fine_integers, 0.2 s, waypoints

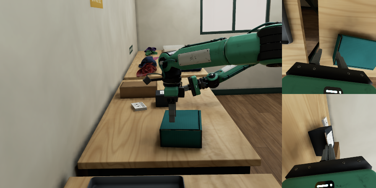R 749 -468 884, 96 12 -25, 25 3 97, 0. L 737 167 952, 0 -1 -100, -1 -100 1, 48. Base. Camera 660 1161 1316, 18 -95 -26, -98 -18 -5
74850,-46779,88373,13193,14998,11553,36,73712,16709,95205,31329,-104,-1,4821,0,0,0

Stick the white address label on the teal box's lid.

74865,-46819,88418,13204,15024,11527,0,73733,16669,95176,31326,-105,-12,4821,1,-1,2
